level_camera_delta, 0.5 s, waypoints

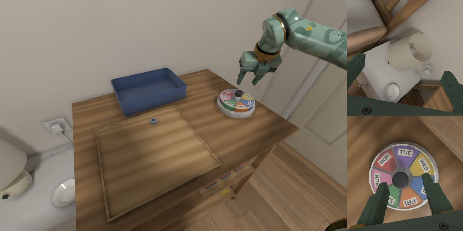R 284 293 509, 3 94 34, 100 0 -8, 49. L -527 57 -40, -55 66 51, 30 -42 86, 110. Base. Head -25 43. Camera 1222, 0 68 73, 100 0 0

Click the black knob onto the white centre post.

R545470478501501496500 L500500500 B500500500
